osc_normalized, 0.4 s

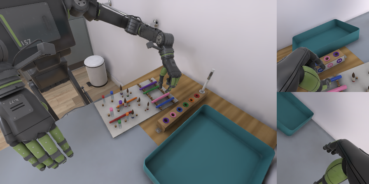R 524 -130 245, 0 0 -100, 100 0 0, 96, tips 15 -12 123, 21 106 124, 4 106 125, -13 107 122, -28 104 102. L 536 317 116, 6 -39 -92, -98 17 -14, 15, tips 15 -25 125, 16 -66 125, 6 -44 75, -10 -40 67, -22 -39 60. Base. Camera 769 -98 570, -48 49 -73, 70 71 2

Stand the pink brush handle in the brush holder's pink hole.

[0.001, 0.002, 0.000, 0.000, 0.000, 0.000, -1.00, 0.000, 0.000, 0.000, 0.000, 0.000, 0.000, 0.000, 0.000, 0.000, 0.000, 0.000, 0.000, 0.000, 0.000, 0.000, -0.085, 0.147, -0.250, -0.156, -0.054, -0.061, 0.96, 0.007, -0.056, -0.014, 0.008, 0.071, -0.014, 0.003, -0.005, -0.010, 0.000, 0.001, -0.006, 0.005, 0.000, -0.006, 0.000, 0.000, 0.000]
